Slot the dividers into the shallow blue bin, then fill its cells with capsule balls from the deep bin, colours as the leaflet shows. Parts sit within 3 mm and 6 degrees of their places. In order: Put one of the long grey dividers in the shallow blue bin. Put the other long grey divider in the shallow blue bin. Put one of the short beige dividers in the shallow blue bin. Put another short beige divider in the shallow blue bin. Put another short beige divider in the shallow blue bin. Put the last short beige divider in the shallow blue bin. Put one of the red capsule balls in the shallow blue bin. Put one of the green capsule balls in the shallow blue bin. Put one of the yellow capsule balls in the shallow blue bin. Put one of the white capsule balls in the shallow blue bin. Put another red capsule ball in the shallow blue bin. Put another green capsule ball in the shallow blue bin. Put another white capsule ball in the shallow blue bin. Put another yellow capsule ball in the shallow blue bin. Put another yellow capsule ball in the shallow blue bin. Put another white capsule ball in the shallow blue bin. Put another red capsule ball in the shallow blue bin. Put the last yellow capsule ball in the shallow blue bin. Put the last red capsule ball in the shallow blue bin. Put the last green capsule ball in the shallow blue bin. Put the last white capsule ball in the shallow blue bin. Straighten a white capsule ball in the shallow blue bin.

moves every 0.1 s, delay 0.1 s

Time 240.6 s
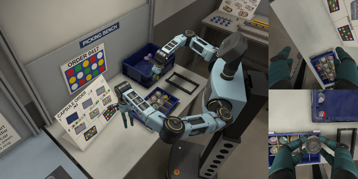C546 R541738507494598517567492574030t519477631i519523631m481523631r481477631e597686555 L488727415500600500460500592112t519566631i519434631m481434631r481566631e542678361

R518504429491500497500
R517513432492500497500
R515525437492500497500
R514540446493500497500
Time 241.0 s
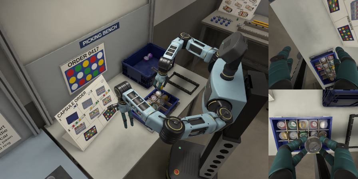C546 R546740485497600509567496574030t519477631i519523631m481523631r481477631e588686547 L488727415500600500460500592112t518566631i519434631m481434631r481566631e542678361

R512552455494500498500
R510560463495500499500
R509564467495500499500
R508555473
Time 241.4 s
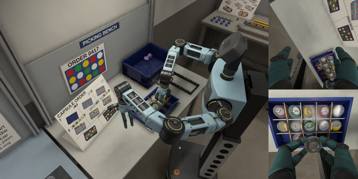C546 R549757470500600503567498575030t519477631i519523631m481523631r481477631e581694539 L488727415500600500460500592112t518566631i519434631m481434631r481566631e542678361

R506535483
R504517492
hold
Rt500506499i501492498m501492498r501508498
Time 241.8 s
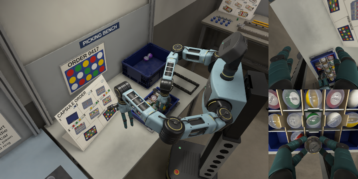C546 R551768465500600501567499575030t519477631i519523631m481523631r481477631e578701535 L488727415500600500460500592112t518566631i519434631m481434631r481566631e542678361

Ri501492498m501492498r501508498
Rm501492498r501508498
Ri501491498m501491498r501509498
R501499501
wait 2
R502509502
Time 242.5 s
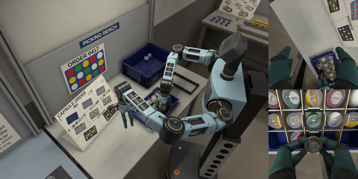C546 R551768465500600500567500575030t519477631i519524631m481523631r481477631e579701535 L488727415500600500460500592112t519566631i519434631m481434631r481566631e542678361

R502519503
R502522502499499500500
R502518501
R501511501
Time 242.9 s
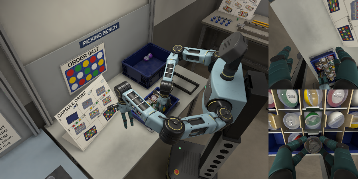C546 R551773465500600500566500575030t519477631i519524631m481523631r481477631e579703535 L488727415500600500460500592112t519566631i519434631m481434631r481566631e542678361

hold
hold
hold
hold
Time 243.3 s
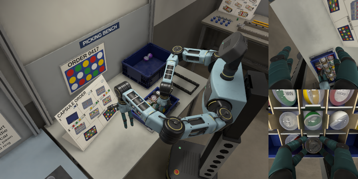C546 R551775465500600499566500575030t519477631i519524631m481523631r481477631e579705535 L488727415500600500460500592112t518566631i519434631m481434631r481566631e542678361

Rt500503499i501495499m501495499r501504499
Rt500501500i500501500m500501500r500501500
Rt500498500i500502500m500502500r500498500
Rt500496500i500504500m500504500r500496500
Rt500494500i500505500m500505500r500494500
Rr500495500
Ri500502500r500497500
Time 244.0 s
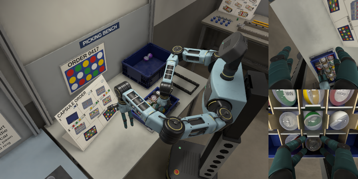C546 R551775465500600499566500575038t519473631i519528631m481527631r481474631e579705535 L488727415500600500460500592112t518566631i519434631m481434631r481566631e542678361

Rm500501500
R502488501
R501467501
R501460513
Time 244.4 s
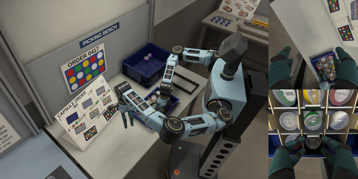C546 R551775465500600499566500575043t519471631i519530631m481529631r481471631e579705535 L488727415500600500460500592112t518566631i519434631m481434631r481566631e542678361

R501471533
R500490552501501500500e526488536
R500504564
R500509556
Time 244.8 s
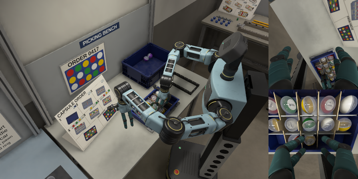C546 R551765473499600499566501575043t519471631i519530631m481529631r481471631e583700542 L488727415500600500460500592112t519566631i519434631m481434631r481566631e542678361

R501507537
hold
hold
hold
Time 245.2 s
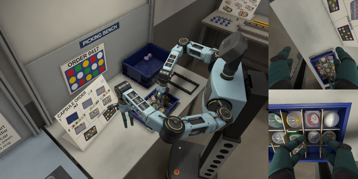C546 R550768488500600500567501575043t519471631i519530631m481529631r481471631e591699551 L488727415500600500460500592112t518566631i519434631m481434631r481566631e542678361

hold
R501501500t500506500i500494500m500494500r500506500
R501503500t500512500i500488500m500488500r500512500
R501505500t500512500i500488500m500487500r500512500
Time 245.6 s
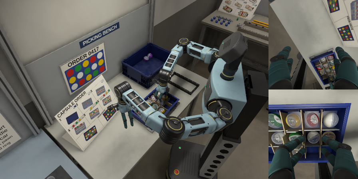C546 R550768488500600500567500575041t519472631i519529631m481529631r481472631e592699551 L488727415500600500460500592112t518566631i519434631m481434631r481566631e542678361

R500506500t500512500i500487500m500487500r500512500
R500506500t500503500i500495499m500495499r500505499
R501506499t500506498i500490497m500490497r500510497
R501505499t500501499i500497499m500497499r500502499
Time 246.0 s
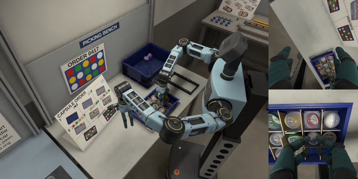C546 R550770488500600500567500575014t519485631i519515631m481515631r481485631e591700550 L488727415500600500460500592112t518566631i519434631m481434631r481566631e542678361

R501505499t500505499i500494498m500493498r500506498
R501505500t500499501i500501501m500501501r500499501
R501506500t500502500i500496499m500496499r500504499
R501506500t500499501i500501501m500501501r500499501
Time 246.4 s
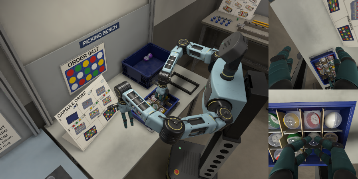C546 R550772487500600500567500575006t519489630i519510630m481509630r481490629e591700550 L488727415500600500460500592112t518566631i519434631m481434631r481566631e542678361

R501506500t500503499i500496499m500495499r500504499
R501506500t499500500i500500501m500500501r500499501
R501505501i500502501m500503501r500498501
R501504501t500499501
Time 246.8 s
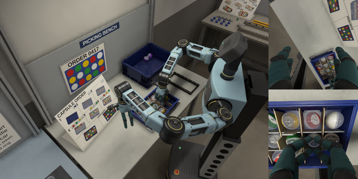C546 R550774487500600500567500575003t519489630i519509630m481507630r481491629e591701550 L488727415500600500460500592112t519566631i519434631m481434631r481566631e542678361

R501504500r500498501
R501503499
R500502498i500501501
R500502498i500501501m500501501
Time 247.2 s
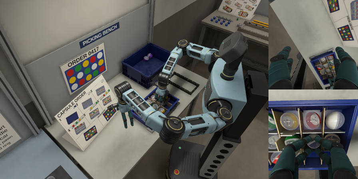C546 R550775488500600500567500575007t519488631i519511630m481511631r481488631e591702550 L488727415500600500460500592112t518566631i519434631m481434631r481566631e542678361

hold
R501501499i500501501
R501497499
R501484499i500501501
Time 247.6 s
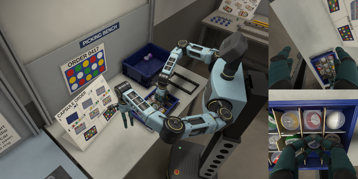C546 R550774487500600501567500575007t519488631i519512631m481512631r481488631e590702549 L488727415500600500460500592112t518566631i519434631m481434631r481566631e542678361

R501472499
R501472500
Ri500499499
hold
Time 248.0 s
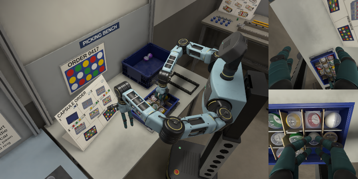C546 R550768487500600500567500575008t519488631i519513632m481512632r481488631e591699550 L488727415500600500460500592112t519566631i519434631m481434631r481566631e542678361

hold
R501499500
hold
R499493509t500488500i500512500m500511499r500488500
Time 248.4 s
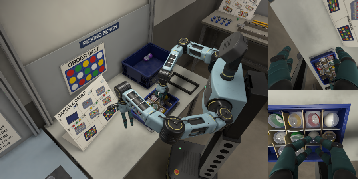C546 R550767487500600500567500575007t519488631i519512631m481512632r481488631e591699550 L488727415500600500460500592112t518566631i519434631m481434631r481566631e542678361

R494482526t500482500i500518500m500517499r500483500
R490472542
R488465552
R487464555i500504500m500504500r500496500
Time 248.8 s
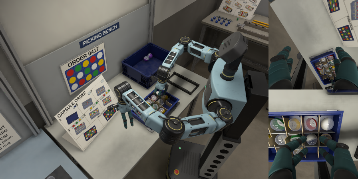C546 R548762493500600500567500575036t519473631i519525631m481525631r481475631e594697553 L488727415500600500460500592112t518566631i519434631m481434631r481566631e542678361

R487463556
R486466557500499500500
R486469559498499500500
R485476561495497500500e521492510 Le499500502
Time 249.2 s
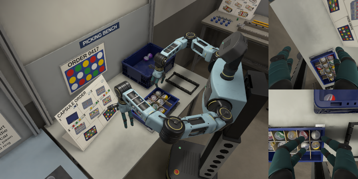C546 R543751511500600500566501575042t519470631i519529631m481529631r481471631e603692560 L488727415500600500460500592112t519566631i519434631m481434631r481566631e542678361

R485483564491496500500
R485491566488494501500
R484496567486493501500
R485504564484492502500
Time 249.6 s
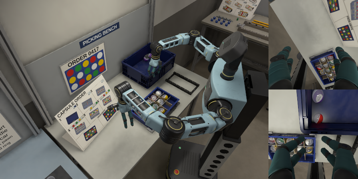C546 R538744531500600491563507577043t519470631i519529631m481529631r481471631e610691563 L488727415500600500460500592112t518566631i519434631m481434631r481566631e542678361

R486515559482492502500
R489528547481491502500
R493540532480491502500
R497551518480490502500
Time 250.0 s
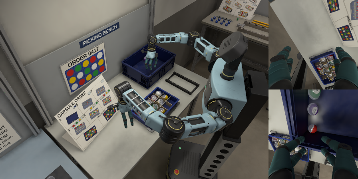C546 R533748550501596471556524579043t519470631i519529631m481529631r481471631e610694563 L488727415500600500460500592112t518566631i519434631m481434631r481566631e542678361

R499558508480490503500
R501552502483492502500
R502535500
R502517498
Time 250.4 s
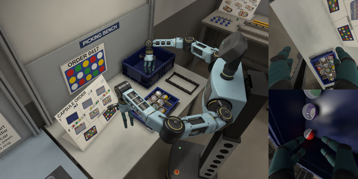C546 R532764555503587450547543577043t519470631i519529631m481529631r481471631e602703558 L488727415500600500460500592112t518566631i519434631m481434631r481566631e542678361

hold
hold
hold
hold
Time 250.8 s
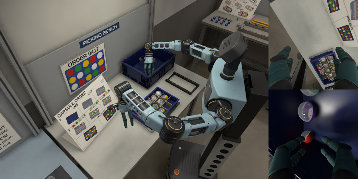C546 R532768555504585447545546576043t519470631i519529631m481529631r481471631e600705556 L488727415500600500460500592112t519566631i519434631m481434631r481566631e542678361

hold
hold
R500499498
hold
hold
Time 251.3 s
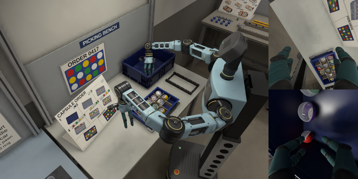C546 R532768555504585447545546577043t519470631i519529631m481529631r481471631e600705556 L488727415500600500460500592112t519566631i519434631m481434631r481566631e542678361

hold
hold
R501498498501506496500t500505500i500495500m500495500r500505500
R500498496503512492500
R499497495504516489500t500505500r500505500
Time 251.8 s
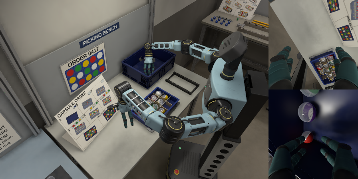C546 R532768554504585447548544575039t519473631i519527631m481527631r481473631e600705556 L488727415500600500460500592112t518566631i519434631m481434631r481566631e542678361

R499498494504518487500t500505500i500495500m500495500r500505500
R499498494504519487500t500505500i500495500m500495500r500505500
R499498494504519486500t500505500i500495500r500505500
R498497495505519486500t500505500i500495500m500495500r500505500
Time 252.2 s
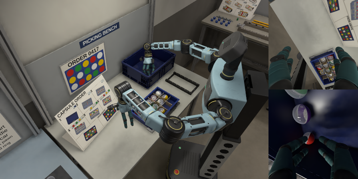C546 R531768553506587450568533565027t519479631i519522631m481522631r481479631e599705556 L488727415500600500460500592112t518566631i519434631m481434631r481566631e542678361

R498497495505519486500t500505500i500495500m500496500r500505500
R498497495505519487500t500505500i500495500m500496500r500505500
R499498494504519487500t500505500i500495500m500496500r500505500
R499498494504519487500t500505500i500495500m500496500r500505500
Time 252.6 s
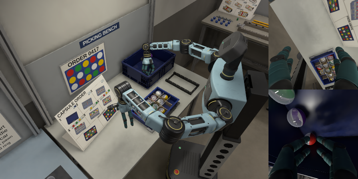C546 R530767552509588453585518550015t519485631i519516631m481517631r481484631e598704555 L488727415500600500460500592112t519566631i519434631m481434631r481566631e542678361

R499498494504519487500t500505500i500495500m500496500r500505500
R498498495504519487500t500505500i500495500m500496500r500505500
R498498495505518486500t500505500i500495500m500496500r500505500
R498498495505518486500t500505500i500495500m500496500r500505500
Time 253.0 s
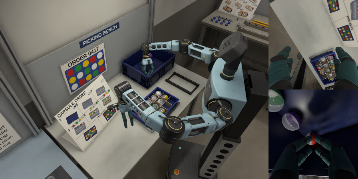C546 R529767550512588455595503531003t519491631i519511631m481513631r481490631e595703553 L488727415500600500460500592112t518566631i519434631m481434631r481566631e542678361

R499498494504518487500t500504500i500495500m500496500r500505500
R500498496503513491500i500496500m500496500
Ri500496500m500496500
Rt500503499i500496498m500497499r500503499
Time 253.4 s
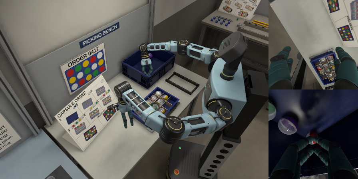C546 R529767549516588456598489514000t519494632i519508632m481509631r481494631e592703551 L488727415500600500460500592112t518566631i519434631m481434631r481566631e542678361

Rt500505498i500493497m500495498r500506498
Rr500506497
R501499498500500500500
R502503496
R504511492500501500500r500505498
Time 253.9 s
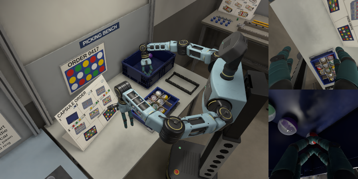C546 R528767549516588456598488513000t519495632i519507632m481508631r481495631e592703550 L488727415500600500460500592112t518566631i519434631m481434631r481566631e542678361

R505516490i500494497
R505515491t500504498m500496498
R503510496500501500500i500495497
R502505501
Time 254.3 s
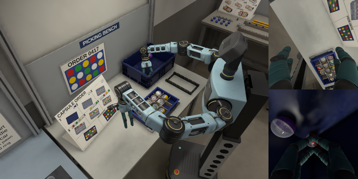C546 R529771546516588456599488512000t519495631i519507631m481508631r481495631e593704551 L488727415500600500460500592112t518566631i519434631m481434631r481566631e542678361

R500502505t500503498
R499501507m500496498r500504498
R498501508i500495498
R498501508
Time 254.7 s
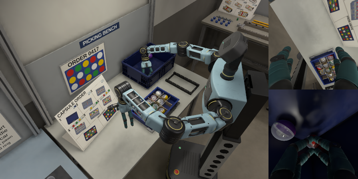C546 R529772548516588455599488511000t519495631i519507631m481509631r481496631e592705550 L488727415500600500460500592112t518566631i519434631m481434631r481566631e542678361

R499501506t500503499m500496498r500503498
hold
R502499501
R502497500t500502499i500496498
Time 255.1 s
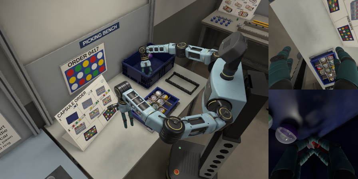C546 R528772550516588455599488511000t519495631i519507631m481508630r481496630e589706547 L488727415500600500460500592112t518566631i519434631m481434631r481566631e542678361

R502491499
R502481499m500497499
R502478499
R502483499
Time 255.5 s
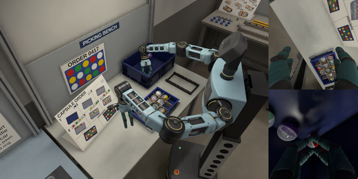C546 R528769550516588456599488511000t519494631i519507631m481508630r481495630e590705548 L488727415500600500460500592112t519566631i519434631m481434631r481566631e542678361

hold
hold
hold
hold
hold
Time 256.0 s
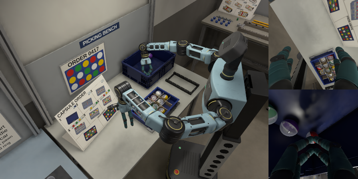C546 R528766550516588456599488511000t519494631i519507631m481508630r481495630e591703549 L488727415500600500460500592112t518566631i519434631m481434631r481566631e542678361

hold
R503498499
hold
hold
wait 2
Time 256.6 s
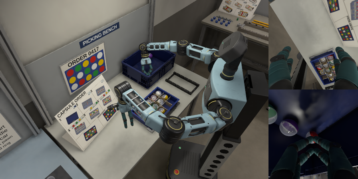C546 R528766550516588456599488511000t519494631i519507631m481508630r481495630e591703550 L488727415500600500460500592112t519566631i519434631m481434631r481566631e542678361

R503500499500494506500t500499499i500499499m500499499r500501499
R504501498500488511500t500490500i500509500m500508500r500491500e512496512
R505501498499483515500t500479501i500519501m500517501r500480501
R506501498499482517500t500478501i500521501m500519501r500478501
R506501499499482517500t500486500
